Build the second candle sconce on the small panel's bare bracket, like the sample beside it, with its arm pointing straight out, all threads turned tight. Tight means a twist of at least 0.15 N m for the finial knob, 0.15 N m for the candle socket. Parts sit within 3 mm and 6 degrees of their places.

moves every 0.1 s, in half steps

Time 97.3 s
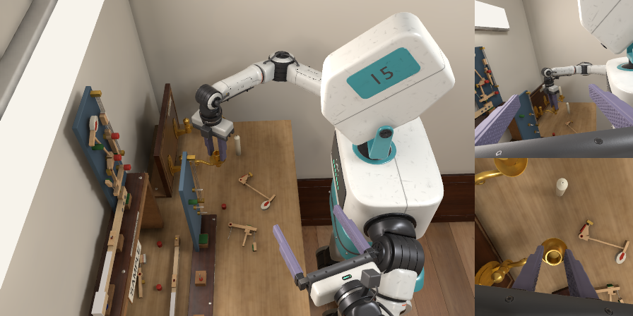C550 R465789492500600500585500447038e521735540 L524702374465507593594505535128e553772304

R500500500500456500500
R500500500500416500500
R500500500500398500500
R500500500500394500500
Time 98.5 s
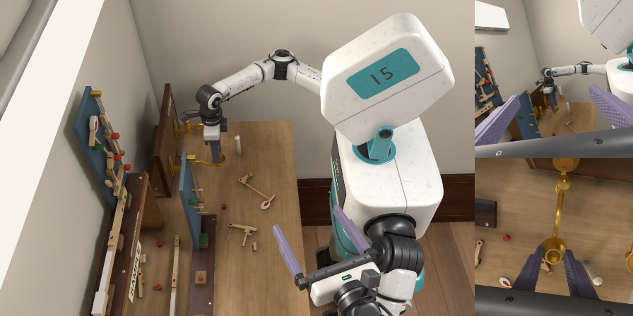C550 R465789492500600500491500600038e521734540 L524702374465507593594505535128e553772303

R500500500500394500500
R500500500500394500500
R500500500500394500500
R500500500500396500500
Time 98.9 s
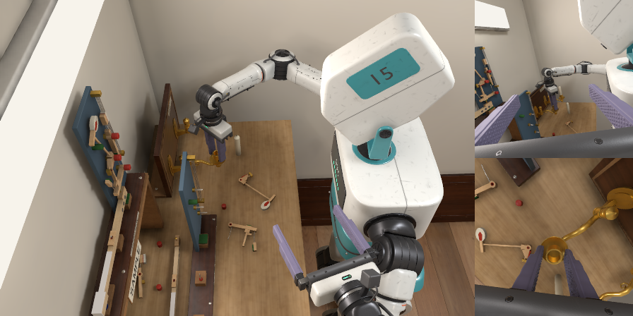C550 R465789492500600500423500563038e521734540 L524702374465507593594505535128e553772304

R500500500500394500500e503492503
R500500500500400500462
R500500500500438500500
R500500500500478500500
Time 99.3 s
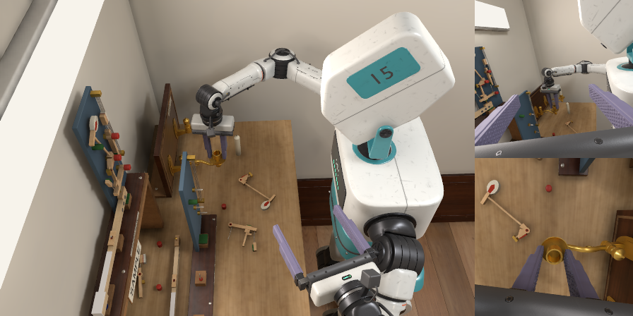C550 R465789492500600500401500511035e521733541 L524702374465507593594505535128e553772304

R500500500500496500500
hold
hold
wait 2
R502500499500544500500
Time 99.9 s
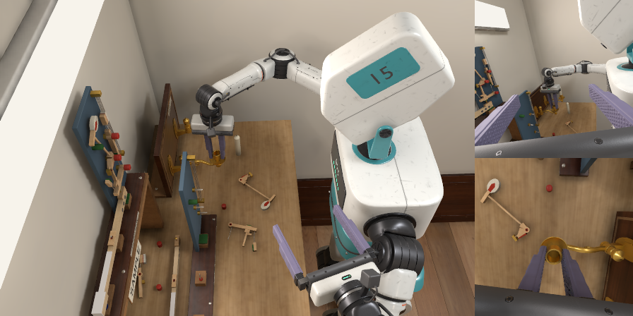C550 R465789492499600500401499514028e521733541 L524702374465507593594505535128e553772304

R502500499500588500500
R502500499500604500500
R500500500500604500500
R500500500500604500500
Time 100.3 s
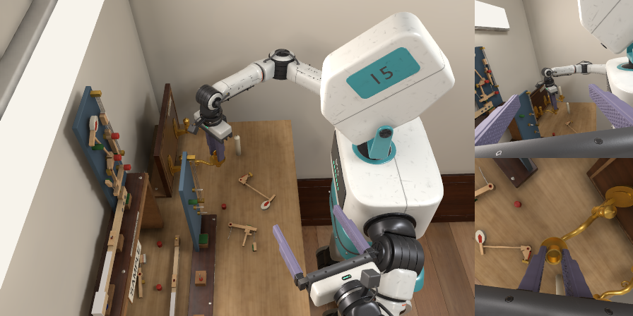C550 R465789492500600500439500579028e521733540 L524702374465507593594505535128e553772304

R500500500500606500500
R500500500500606500500
R500500500500604500500e503496503
R501500502500604500500
